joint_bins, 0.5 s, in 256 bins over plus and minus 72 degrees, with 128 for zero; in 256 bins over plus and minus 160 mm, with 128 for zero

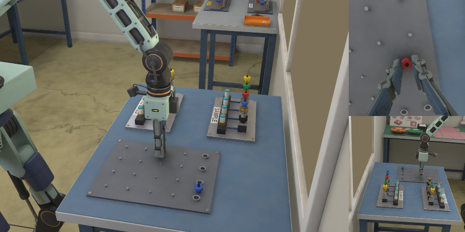R joints -19 47 -9 97 12 37 -5, 539 106 23, 0 0 -100, -13 99 0, 20. Torso joints 398. Base. Camera 863 -750 673, -27 82 -51, 95 31 0

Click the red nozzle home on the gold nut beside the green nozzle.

120 116 126 129 125 139 136 0 128 128 128 128
